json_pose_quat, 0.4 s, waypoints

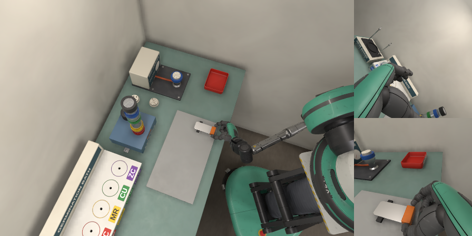R 311 -362 33, 58 -36 -73, -52 -85 1, 26, tips 15 18 125, 15 74 126, 6 44 74, -10 40 66, -21 39 60. L 461 121 453, 28 -96 -2, -95 -28 13, 96, tips 15 12 123, 21 -106 124, 4 -106 125, -13 -107 122, -28 -104 102. Camera 568 38 1199, -7 -39 -92, -98 19 0
{"right": {"position": [0.311, -0.362, 0.033], "rotation": [0.103, 0.895, -0.251, 0.355], "gripper": 0.026, "thumb": [0.015, 0.018, 0.125], "index": [0.015, 0.074, 0.126], "middle": [0.006, 0.044, 0.074], "ring": [-0.010, 0.040, 0.066], "little": [-0.021, 0.039, 0.060]}, "left": {"position": [0.461, 0.121, 0.453], "rotation": [0.454, 0.598, -0.389, 0.533], "gripper": 0.096, "thumb": [0.015, 0.012, 0.123], "index": [0.021, -0.106, 0.124], "middle": [0.004, -0.106, 0.125], "ring": [-0.013, -0.107, 0.122], "little": [-0.028, -0.104, 0.102]}}

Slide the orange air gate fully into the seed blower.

{"right": {"position": [0.315, -0.363, 0.026], "rotation": [0.102, 0.895, -0.251, 0.355], "gripper": 0.007, "thumb": [0.016, 0.037, 0.120], "index": [0.017, 0.051, 0.120], "middle": [0.006, 0.044, 0.071], "ring": [-0.010, 0.040, 0.063], "little": [-0.020, 0.039, 0.057]}, "left": {"rotation": [0.454, 0.598, -0.389, 0.534]}}
